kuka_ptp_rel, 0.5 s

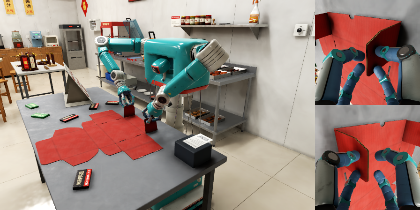R joints 87 51 -114 126 54 -15 66, 318 -67 84, 0 64 -77, 71 54 45, 35, tips 0 -25 123, 24 0 123, 0 24 123, -26 0 124. L joints 84 70 -118 127 102 -13 4, 323 172 83, 1 -63 -77, -70 54 -46, 26, tips 0 25 121, 14 0 120, 0 -15 120, -24 0 121. Torso joints 474. Base. Camera 882 1049 547, -54 -77 -35, -82 58 -1

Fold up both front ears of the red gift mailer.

R: PTP_REL {A1 -0.18, A2 -11.73, A3 2.92, A4 -5.77, A5 1.51, A6 -9.18, A7 4.83}
R: GRIP(35.5)
R: SET_ring({ring_x 1.0, ring_y 0.0, ring_z -1.5})
L: PTP_REL {A1 -1.55, A2 -11.57, A3 4.05, A4 -1.53, A5 -35.00, A6 -7.62, A7 40.86}
L: GRIP(29.1)
L: SET_thumb({thumb_x 0.0, thumb_y 0.5, thumb_z 2.0})
L: SET_index({index_x 10.2, index_y 0.0, index_z 3.6})
L: SET_middle({middle_x 0.0, middle_y -8.8, middle_z 3.2})
L: SET_ring({ring_x -2.7, ring_y 0.0, ring_z 2.3})
